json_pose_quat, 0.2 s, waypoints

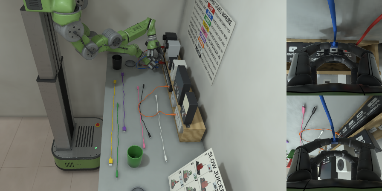R 599 44 197, 26 -39 -88, 83 56 0, 14, tips 18 -13 130, 18 17 131, -18 4 131, -18 -5 131. L 647 209 41, 83 0 -56, 0 100 0, 14, tips 18 15 131, 18 -16 131, -18 -5 130, -18 5 130. Base. Camera 318 -1247 1070, 12 73 -68, 99 -8 9
{"right": {"position": [0.599, 0.044, 0.197], "rotation": [0.213, 0.457, 0.856, -0.115], "gripper": 0.014, "thumb": [0.018, -0.013, 0.130], "index": [0.018, 0.017, 0.131], "middle": [-0.018, 0.004, 0.131], "ring": [-0.018, -0.005, 0.131]}, "left": {"position": [0.647, 0.209, 0.041], "rotation": [0.467, 0.002, 0.884, 0.000], "gripper": 0.014, "thumb": [0.018, 0.015, 0.131], "index": [0.018, -0.016, 0.131], "middle": [-0.018, -0.005, 0.130], "ring": [-0.018, 0.005, 0.130]}, "base": [0.000, 0.000, 0.000]}

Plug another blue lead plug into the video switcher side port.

{"right": {"position": [0.598, 0.044, 0.197], "rotation": [0.214, 0.457, 0.856, -0.115], "gripper": 0.000, "thumb": [0.018, 0.004, 0.119], "index": [0.018, -0.009, 0.114], "middle": [-0.018, -0.021, 0.109], "ring": [-0.018, 0.020, 0.110]}, "left": {"position": [0.655, 0.209, 0.046], "gripper": 0.000, "thumb": [0.018, 0.005, 0.125], "index": [0.018, -0.001, 0.123], "middle": [-0.018, 0.008, 0.122], "ring": [-0.018, -0.009, 0.121]}, "base": [0.000, 0.000, -0.001]}
